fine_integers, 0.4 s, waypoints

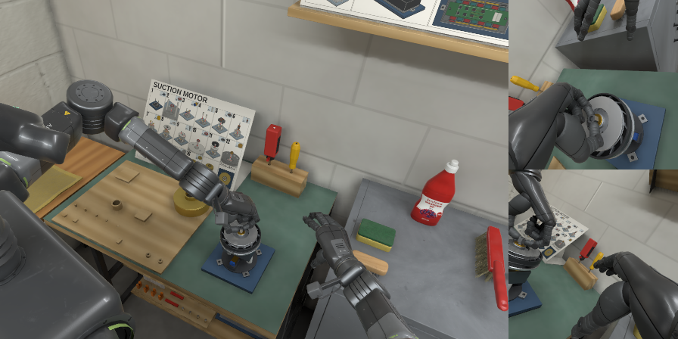R 554 -189 152, 34 55 -76, 50 58 64, 96, tips 15 -12 123, 21 106 124, 4 106 125, -13 107 122, -28 104 102. L 477 -17 129, -1 1 -100, -87 49 1, 2, tips 18 -34 105, 18 -58 107, 7 -44 70, -10 -40 62, -21 -39 56. Base. Camera -24 -387 868, 63 43 -64, 61 -79 7
55363,-18886,15230,9321,26568,10112,9600,1495,-1206,12306,2109,10567,12423,397,10635,12532,-1252,10671,12162,-2814,10438,10222,47726,-1723,12939,15819,-27138,-179,189,1792,-3402,10544,1839,-5817,10718,660,-4364,6987,-967,-4016,6209,-2058,-3899,5593,0,0,0

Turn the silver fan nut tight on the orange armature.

55364,-18990,15216,9325,26565,10105,9600,1492,-1200,12307,2112,10562,12425,393,10631,12533,-1256,10666,12164,-2816,10434,10224,47839,-1945,12968,8300,-30290,-46,0,1854,-4118,10261,2040,-5002,10420,662,-4365,6584,-969,-4017,5940,-2092,-3997,5256,-1,-5,-2
